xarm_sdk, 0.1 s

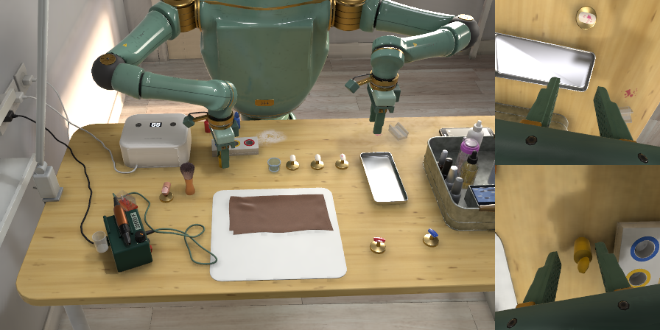R 431 -117 785, 0 0 -100, -96 -29 0, 42. L 419 294 894, -1 0 -100, -100 -4 1, 42. Base. Camera 1576 -7 1753, -75 -3 -66, -2 100 -2
right.set_servo_cartesian([430.9, -116.6, 784.9, -179.9, 0.1, -73.0])
right.set_gripper_position(324)
left.set_servo_cartesian([418.9, 294.1, 894.3, 179.5, -0.2, -87.9])
left.set_gripper_position(323)
base.move(0.0, 0.0, 0.0)

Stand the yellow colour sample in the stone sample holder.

right.set_servo_cartesian([430.9, -116.9, 785.2, -179.9, 0.1, -73.0])
right.set_gripper_position(14)
left.set_servo_cartesian([418.9, 294.2, 894.2, 179.5, -0.2, -87.9])
base.move(0.2, 0.1, 0.0)
